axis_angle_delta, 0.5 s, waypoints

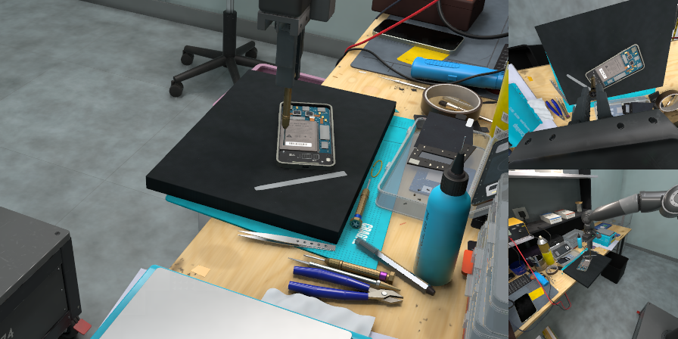R 787 32 142, 0 0 -100, -8 100 0, 13. Camera 1056 -688 532, -32 76 -57, 91 42 4

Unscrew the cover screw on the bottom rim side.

position: 1.5 0.0 -0.2; rotation: 0.00 0.01 -1.00 62.3; gripper: 0.9
